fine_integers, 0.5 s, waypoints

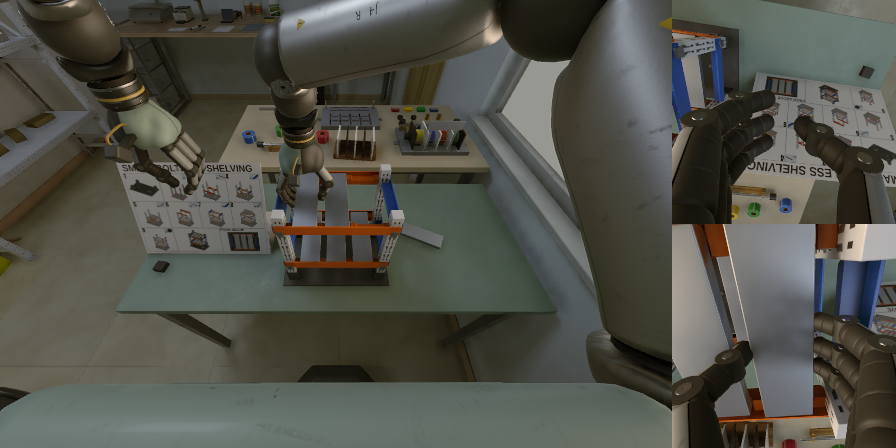R 530 74 1024, -1 2 -100, -1 100 2, 49, tips 0 -35 145, 23 31 147, 0 32 146, -23 32 147. L 474 302 1121, 0 0 -100, -6 100 0, 17, tips 0 18 145, 23 -17 146, 0 -16 146, -23 -16 147. Base. Head 0 52. Camera 130 2 1418, 62 0 -79, 0 -100 0
52994,7352,102359,214,-31351,-252,4916,0,-3532,14462,2303,3146,14681,0,3154,14649,-2303,3157,14677,47374,30248,112056,-972,31382,-15,1662,0,1807,14475,2303,-1653,14614,0,-1625,14638,-2303,-1628,14673,0,0,0,-13,9014

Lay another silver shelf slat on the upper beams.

52824,7396,102012,242,-31373,-191,5266,0,-3793,14474,2303,3331,14691,0,3336,14662,-2303,3341,14695,47374,30247,112047,-974,31385,-5,1611,0,1818,14468,2303,-1632,14611,0,-1610,14639,-2303,-1618,14678,9,9,-1,-19,9014
